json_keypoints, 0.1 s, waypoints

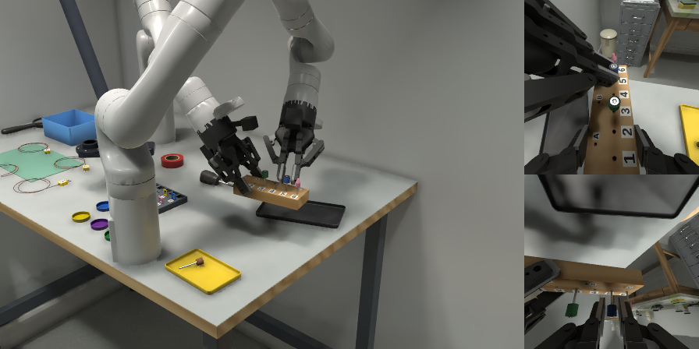R 370 -271 942, -24 -69 -68, 94 -33 1, 18. L 294 -239 910, 53 -36 -76, -56 -83 0, 56. Camera 212 -1321 1404, 9 91 -40, 100 -10 0
{"right": {"points": [398.3, -188.6, 1024.3, 351.8, -265.1, 942.2, 387.4, -277.7, 942.4]}, "left": {"points": [229.5, -195.2, 1001.8, 272.2, -270.0, 910.1, 314.8, -207.5, 910.1]}}

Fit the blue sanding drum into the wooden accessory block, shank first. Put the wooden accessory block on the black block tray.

{"right": {"points": [400.3, -184.8, 1026.2, 353.1, -262.1, 945.3, 388.7, -274.7, 945.3]}, "left": {"points": [229.8, -195.4, 1002.5, 274.1, -266.4, 910.5, 311.6, -212.3, 910.3]}}
